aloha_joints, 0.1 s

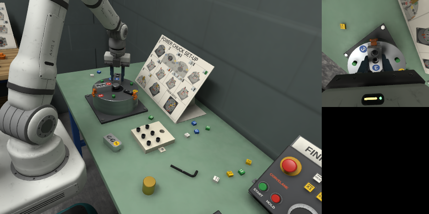R joints -32 22 111 0 47 -23, 468 255 975, 0 0 -100, 82 -57 0, 36. Torso joints 493. Base. Camera 29 -556 1474, 55 60 -58, 79 -61 12
[-0.559, 0.377, 1.938, -0.001, 0.823, -0.402, 0.33, 0.493, 0.000, 0.000, 0.000]

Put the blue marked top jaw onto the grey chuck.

[-0.560, 0.377, 1.939, -0.001, 0.822, -0.401, 0.43, 0.493, 0.000, 0.000, 0.000]
